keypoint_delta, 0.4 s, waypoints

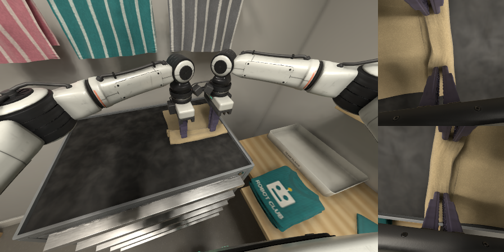R 98 385 377, 0 100 0, -28 0 96, 8. L -23 385 341, 0 100 1, 28 1 -96, 8. Base. Head -8 45. Camera 1374, 0 71 71, 100 0 0

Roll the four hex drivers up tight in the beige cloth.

R501503498501500496499500505 L500502498501500496499500504 B500500500 E500499
